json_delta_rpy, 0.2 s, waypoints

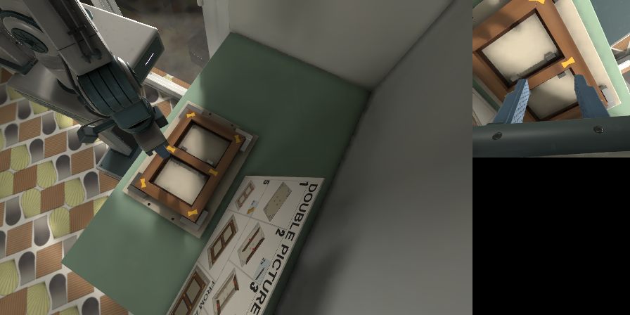R 380 -128 996, 0 0 -100, -84 54 0, 53. Base. Camera 639 -255 1522, -14 30 -94, 92 40 -1

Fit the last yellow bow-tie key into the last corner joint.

{"arm": {"position": {"x": 26.5, "y": 58.5, "z": 48.9}, "rotation": {"roll": 0.0, "pitch": 0.0, "yaw": 12.0}, "grip": 0.85}}
